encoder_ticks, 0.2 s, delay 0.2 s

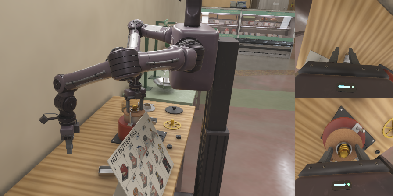R joints 97 31 -120 127 -65 -11 59, 318 -107 175, 0 0 -100, -84 -54 0, 70. L joints 95 45 -119 78 -66 9 -41, 542 318 173, 0 0 -100, 25 -97 0, 30. Torso joints 819. Base. Camera 187 1230 780, 4 -93 -37, -100 -6 3
3154,2398,678,3487,1312,1925,2719,70,3132,2559,694,2938,1300,2147,1580,30,819,0,0,2048

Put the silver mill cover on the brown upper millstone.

3226,2415,716,3538,1276,1998,2758,71,3134,2560,695,2940,1298,2146,1581,30,818,0,0,2048
